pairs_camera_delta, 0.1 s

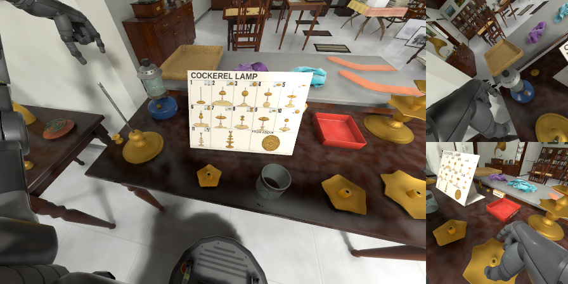R 638 113 390, -45 64 62, -22 -76 61, 45, tips 15 6 124, 15 88 125, 6 43 74, -10 40 66, -21 39 59. L -365 -267 429, 4 62 78, -20 77 -60, 44, tips 15 -6 125, 15 -88 126, 6 -44 74, -10 -40 66, -22 -39 60. Base. Camera 498, -4 -62 -78

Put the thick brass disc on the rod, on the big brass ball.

R: position x=+0 y=+3 z=+4 rotation rx=+0.0 ry=+0.1 rz=-0.1 grip=-1 thumb thumb_x=+0 thumb_y=+2 thumb_z=+0 index index_x=+0 index_y=-2 index_z=+0 middle middle_x=+0 middle_y=+0 middle_z=-1 ring ring_x=+0 ring_y=+0 ring_z=+0 little little_x=+0 little_y=+0 little_z=+0 | L: position x=+4 y=-1 z=+4 grip=+1 thumb thumb_x=+0 thumb_y=+0 thumb_z=+0 index index_x=+0 index_y=+0 index_z=+0 middle middle_x=+0 middle_y=+0 middle_z=+0 ring ring_x=+0 ring_y=+0 ring_z=-1 little little_x=+0 little_y=+0 little_z=+0 | base forward=+0 left=+0 turn_left=+0.0
